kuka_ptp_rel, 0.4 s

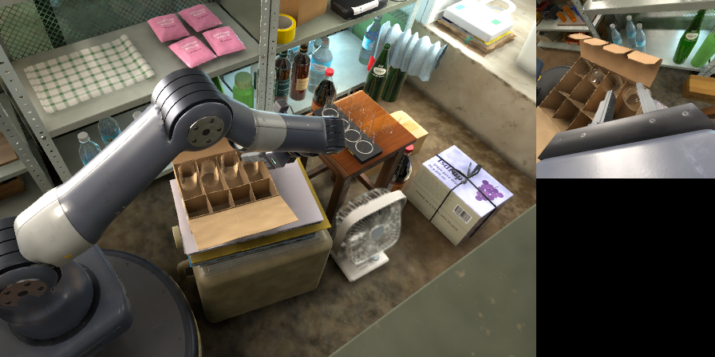R joints 11 64 55 40 94 46, 577 44 537, -30 71 -64, 92 39 0, 40. Torso joints 132. Base. Camera 149 -454 1298, 42 43 -80, 75 -65 5

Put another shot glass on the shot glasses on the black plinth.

PTP_REL {A1 0.00, A2 0.14, A3 -0.02, A4 0.00, A5 -0.09, A6 -0.07}
